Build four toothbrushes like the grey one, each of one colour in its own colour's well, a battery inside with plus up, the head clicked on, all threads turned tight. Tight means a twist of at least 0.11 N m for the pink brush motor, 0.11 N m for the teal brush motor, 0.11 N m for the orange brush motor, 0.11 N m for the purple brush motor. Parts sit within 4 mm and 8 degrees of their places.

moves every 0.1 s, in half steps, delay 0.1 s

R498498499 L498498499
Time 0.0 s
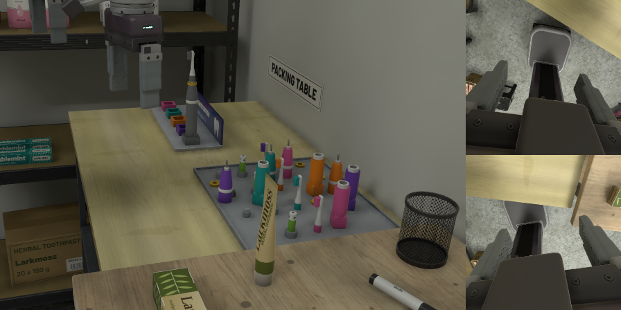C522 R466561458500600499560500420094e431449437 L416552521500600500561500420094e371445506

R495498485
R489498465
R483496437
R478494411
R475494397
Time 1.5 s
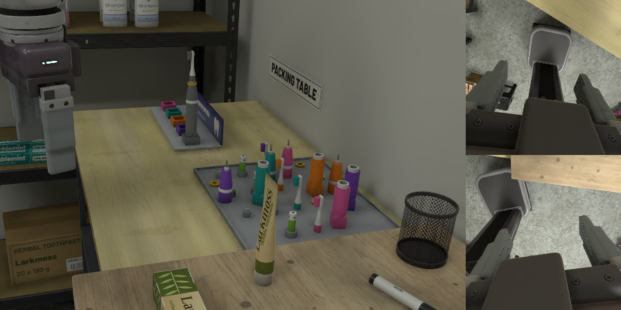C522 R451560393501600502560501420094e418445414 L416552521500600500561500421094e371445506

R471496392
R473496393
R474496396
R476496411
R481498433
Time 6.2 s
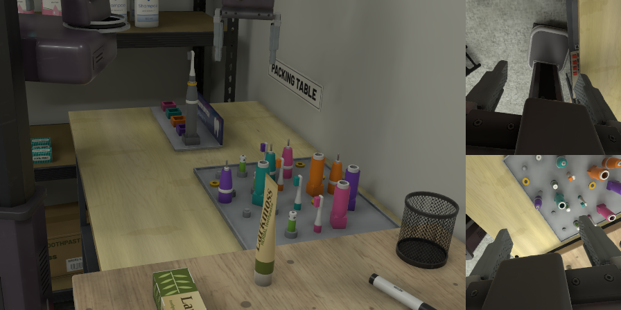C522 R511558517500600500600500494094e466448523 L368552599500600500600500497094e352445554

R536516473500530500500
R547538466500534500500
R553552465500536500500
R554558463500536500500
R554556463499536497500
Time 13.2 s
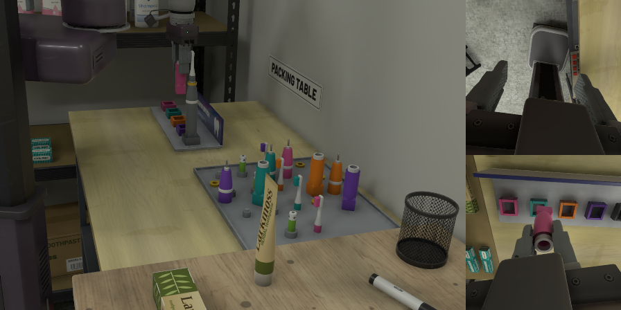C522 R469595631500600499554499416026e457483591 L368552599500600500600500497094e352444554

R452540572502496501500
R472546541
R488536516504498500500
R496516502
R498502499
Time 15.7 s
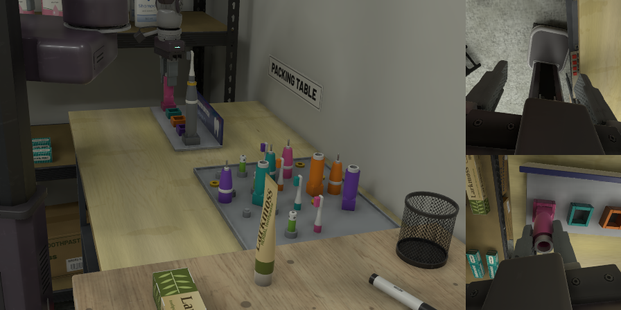C522 R460607646500600500557500418026e452499601 L368552599500600500600500497094e351445554

hold
hold
hold
R499498497
hold
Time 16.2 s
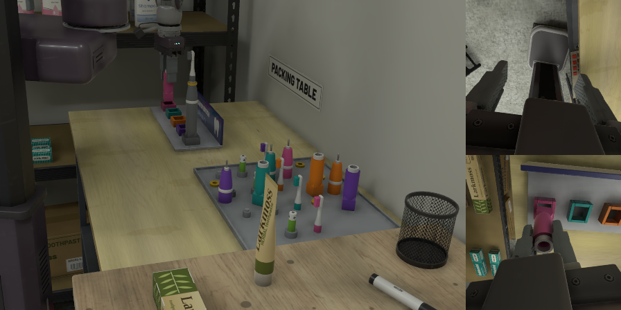C522 R460606646500600500556500417026e452498600 L368552599500600500600500497094e351444554

hold
R499498497500498500500
R500500500500494500500
R500500500500494500500
R499500497500494500500
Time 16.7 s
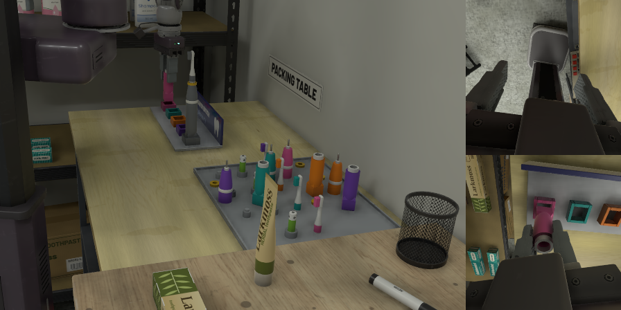C522 R460606646500600500558500419026e452498600 L368552599500600500600500497094e351444554

hold
R499500497500496500500
R499506497
R498512499
R498518499
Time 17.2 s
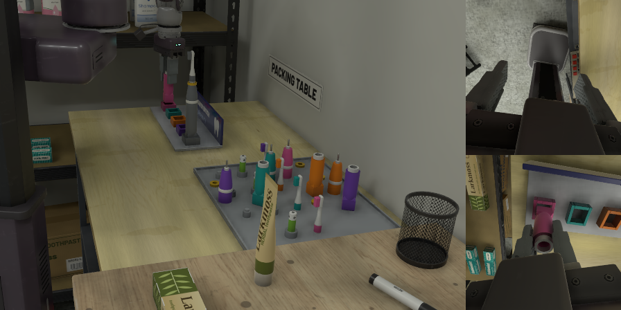C522 R460607646500600500561500421026e452498600 L368552599500600500600500497094e351444554

R499522497
R498522496
R499516497
R499508497
hold
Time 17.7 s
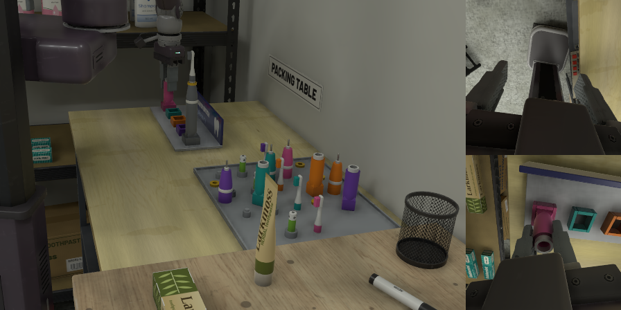C522 R460613646500600500561500421026e452503601 L368552599500600500600500497094e351444554

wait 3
R498498496
hold
hold
R498500496
R498502496
hold
hold
R498502496500500500517
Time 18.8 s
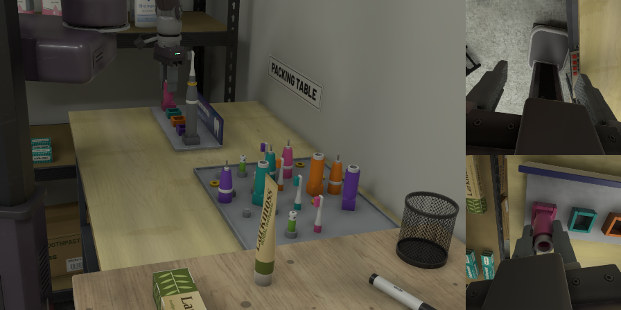C522 R460613646500600500561500421026e452503601 L368552599500600500600500497094e351444554

hold
hold
hold
R501484498
R501460498
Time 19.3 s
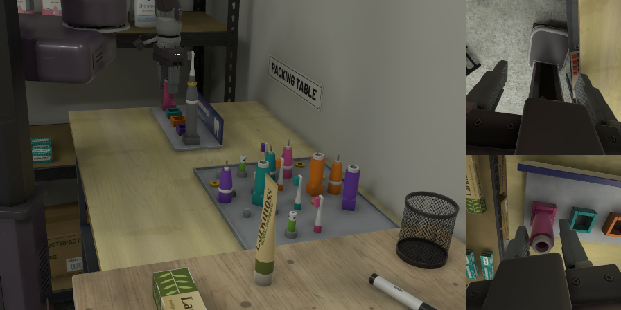C522 R460614646500600500561500421043e452503601 L368552599500600500600500497094e351444554

R498430499500502500500
R497404498499504502500
R500398481499504502500
R502412452498506499500
R504440422498506499500
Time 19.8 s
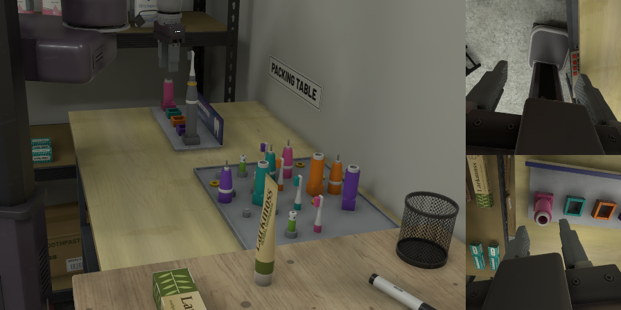C522 R460595644500600501559501420043e451488596 L368552599500600500600500497094e351444554

R508472398498504499500
R508490387498504499500
R508498382497506501500
R507500381497506501500
R508498382
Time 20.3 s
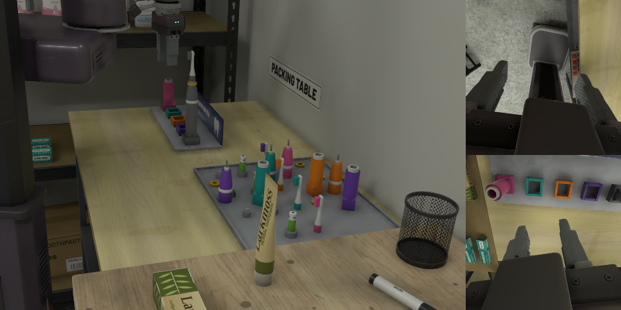C522 R462587619500600501555500417043e453471583 L368552599500600500600500497094e351445554

R513498383498504499500e517468459 Le498500499
R517498383498506499500
R523500385498506499500
R530500386498504499500
R537498389498504499500
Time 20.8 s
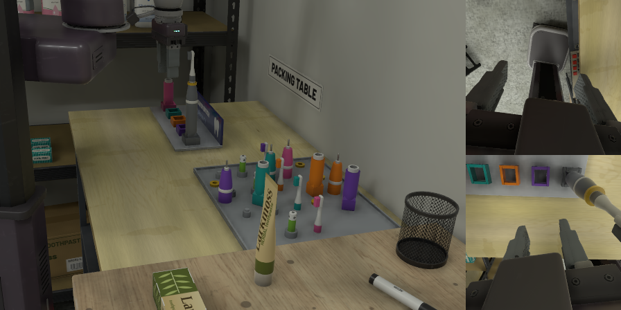C522 R466587588500600501552501414043e458463570 L368552599500600500600500497094e351445554

R543498390497506501500
R551498393497506501500e541498424 Le500498500
R559498395e536500414
R564498399500504500500e538500418
R568498404498506499500
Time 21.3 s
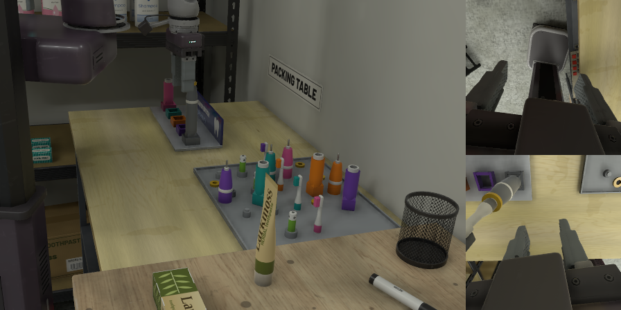C522 R479587561500600500548500412043e469462553 L368552599500600500600500497094e351445554

R572496406498506499500
R571498403498504499500
R573498404498504499500
R570500405498504499500
R568500404498504499500
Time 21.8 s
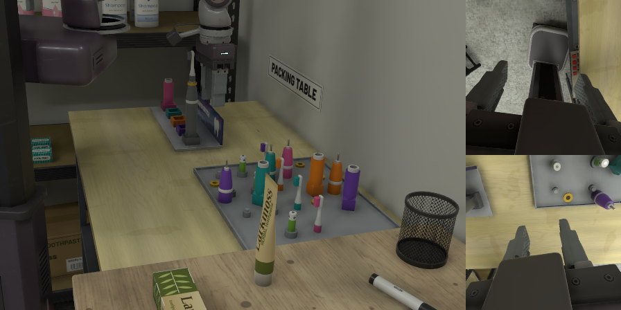C522 R497587537499600501544501410043e480463533 L368552599500600500600500497094e351445554

R570498405497506498500
R569500406497506498500
R571502407
R560524420498504499500
R542560441498506499500
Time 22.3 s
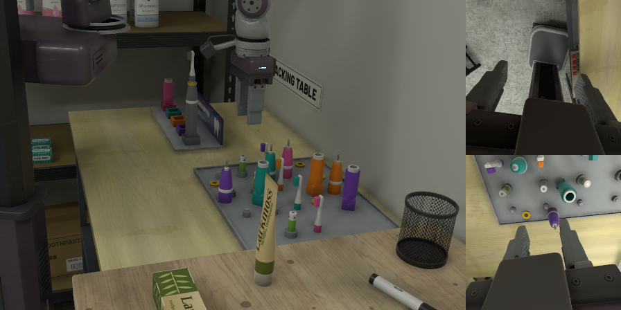C522 R516587513500600501540501409043e488467517 L368552599500600500600500497094e351445554

R521578466497506498500
R507568485
R499544497
hold
R497504501
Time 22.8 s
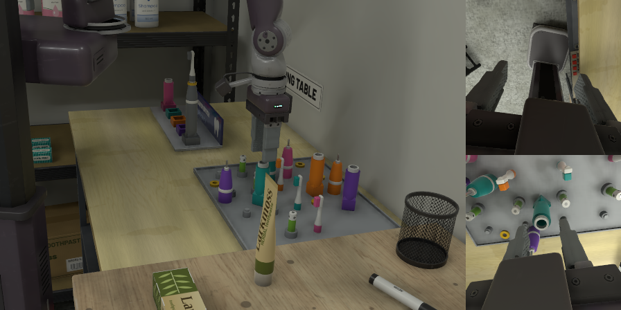C522 R523603504500600500537500407043e497481511 L368552599500600500600500497094e351445554

R498498499500500500500
hold
hold
R501514503
R501528506
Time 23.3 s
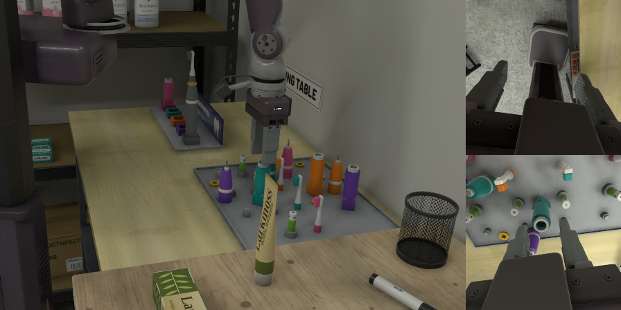C522 R523603504500600500537500407043e498482511 L368552599500600500600500497094e351445554

R500538504
R501538503
R499530502
R497518501
R496508500
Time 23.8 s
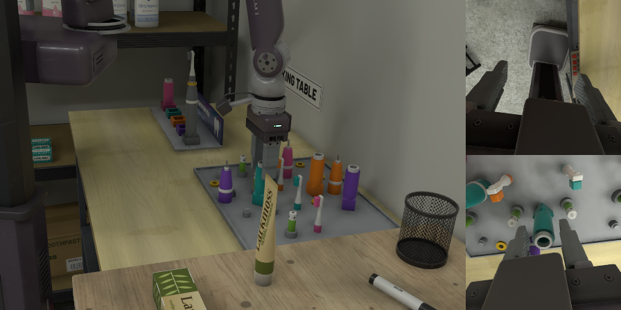C522 R523613505500600500537500407043e502490510 L368552599500600500600500497094e351445554

hold
hold
R500498500500500500460
R500498500500500500460
R500498500500500500471
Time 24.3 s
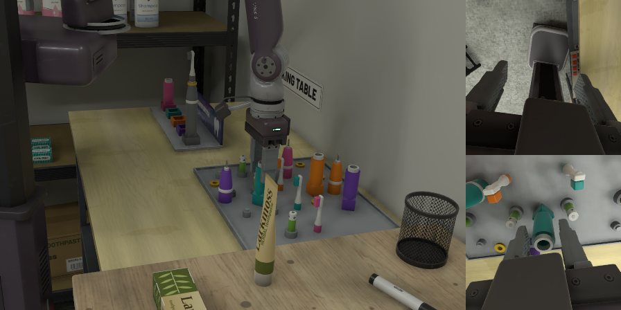C522 R523614505500600500537500407029e502491510 L368552599500600500600500497094e351445554

hold
R497494501
R497474501500502500500
R496450502500504500500
R488426511500508500500
